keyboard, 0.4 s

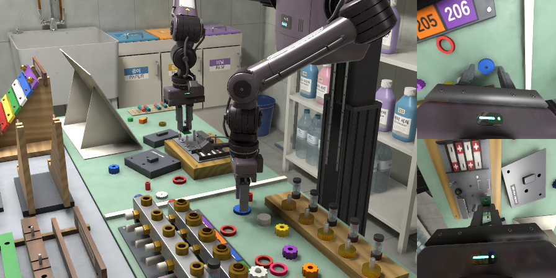R -70 516 1416, 0 100 0, -91 0 -42, 16. L 81 582 1082, 0 100 0, -8 0 100, 53. Base. Camera 613, 0 37 93, 100 0 0

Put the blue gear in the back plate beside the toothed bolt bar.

R> f8 w1 x7 L> a2 f12 s1
